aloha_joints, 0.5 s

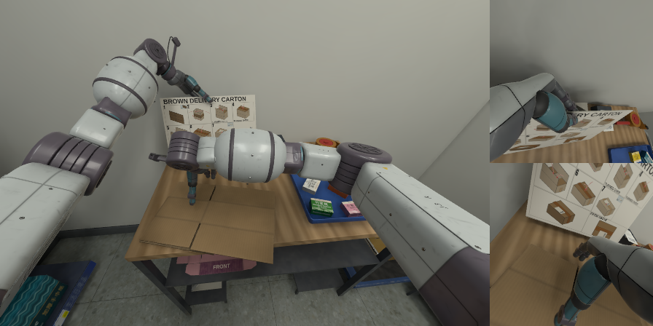R joints 105 16 -84 105 -133 99 -79, 681 138 67, -9 8 -99, 96 -27 -11, 119, tips 21 -20 149, 30 136 150, 6 137 151. L joints 107 20 -38 48 74 -86 53, 990 118 305, -24 -78 -58, -86 -11 49, 0, tips 23 -47 153, 31 -64 155, 5 -67 154. Torso joints 429. Base. Camera 226 -5 535, 79 -4 -62, -6 -100 0
[1.867, 0.353, -0.660, 0.845, 1.297, -1.498, 0.926, 0.00, 0.023, -0.047, 0.153, 0.031, -0.064, 0.155, 0.005, -0.067, 0.154, 1.828, 0.278, -1.469, 1.832, -2.316, 1.725, -1.382, 1.00, 0.021, -0.020, 0.149, 0.030, 0.136, 0.150, 0.006, 0.137, 0.151, 0.429, 0.000, 0.000, 0.000]

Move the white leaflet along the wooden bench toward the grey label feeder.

[1.797, 0.381, -0.653, 0.961, 1.292, -1.488, 0.981, 0.00, 0.029, -0.075, 0.141, 0.029, -0.048, 0.148, 0.006, -0.059, 0.151, 1.807, 0.456, -1.413, 1.962, -2.276, 1.644, -1.405, 0.99, 0.021, -0.010, 0.153, 0.030, 0.126, 0.154, 0.006, 0.127, 0.154, 0.429, 0.000, 0.000, 0.000]
